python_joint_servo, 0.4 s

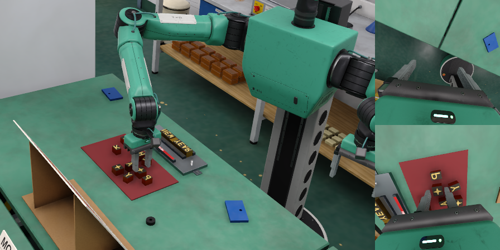R joints 98 35 -114 92 -83 69 -22, 628 -186 48, 0 1 -100, 97 -23 -1, 36. L joints 113 78 -100 116 -80 99 -141, 468 424 233, 0 0 -100, 0 -100 0, 110. Torso joints 586. Base. Camera 1671 721 1055, -70 -50 -52, -62 78 9
right.servo_j([1.707, 0.604, -1.998, 1.603, -1.457, 1.211, -0.387])
right.gripper.move(0.036)
left.servo_j([1.973, 1.359, -1.751, 2.031, -1.401, 1.722, -2.463])
left.gripper.move(0.110)
torso.move(0.586)
base.move(0.000, 0.000, 0.000)

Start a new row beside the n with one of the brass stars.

right.servo_j([1.705, 0.605, -2.000, 1.607, -1.464, 1.206, -0.381])
